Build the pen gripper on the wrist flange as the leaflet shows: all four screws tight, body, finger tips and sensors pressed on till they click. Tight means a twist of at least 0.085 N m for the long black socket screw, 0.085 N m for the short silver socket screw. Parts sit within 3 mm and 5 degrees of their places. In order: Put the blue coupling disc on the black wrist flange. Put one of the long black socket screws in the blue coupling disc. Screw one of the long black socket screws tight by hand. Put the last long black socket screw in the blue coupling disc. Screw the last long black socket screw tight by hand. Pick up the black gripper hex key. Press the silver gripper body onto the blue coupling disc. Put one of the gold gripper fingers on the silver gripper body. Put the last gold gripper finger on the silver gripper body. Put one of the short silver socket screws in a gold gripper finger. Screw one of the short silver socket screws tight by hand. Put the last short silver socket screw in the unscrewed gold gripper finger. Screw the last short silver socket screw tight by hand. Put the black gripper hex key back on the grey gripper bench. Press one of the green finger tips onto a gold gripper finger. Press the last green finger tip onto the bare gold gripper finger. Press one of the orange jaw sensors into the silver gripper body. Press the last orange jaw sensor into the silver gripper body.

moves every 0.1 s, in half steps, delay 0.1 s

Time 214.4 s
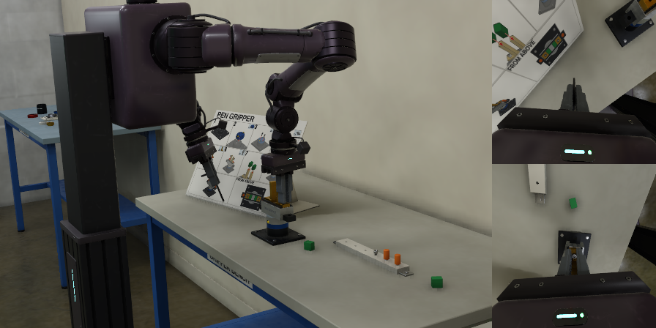C514 R516636705500600500415500447009e541535643 L469637764533594492478499402004e389534803

R494500495500604500514
R496500496500564500507
R498500496500522500500
hold
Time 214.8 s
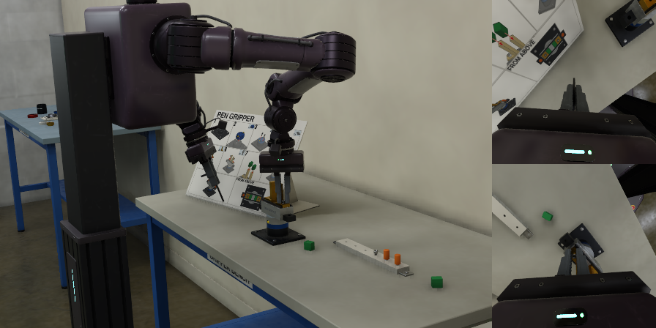C514 R515636705500600500401500512009e541540641 L469637764533594492478499402004e389534803

R498498498500492500500
R500498498500452500500
R502498498500410500500e501476512
R504500500500390500500
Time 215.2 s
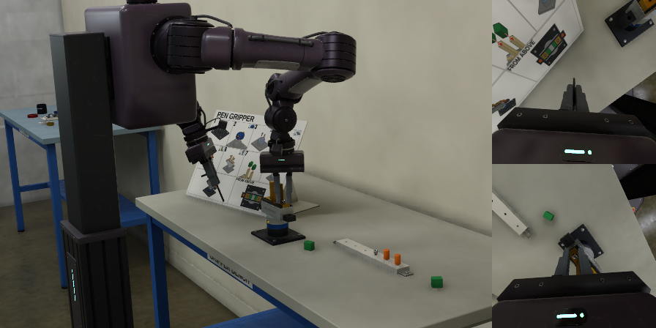C514 R515636704500600500400500509016e541539642 L469637764533594492478499402004e389534803

R504498500500388500500
R504498500500388500500e501472512
R504498502500394500484
R502500500500436500500
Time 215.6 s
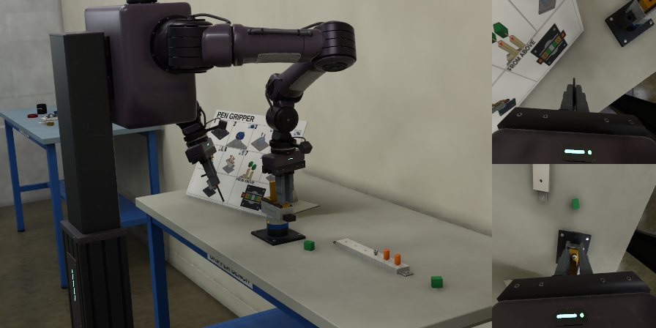C514 R516636705500600500434500425016e541533644 L469637764533594492478499402004e389534803

R500500498502478500500
R498498498
hold
hold
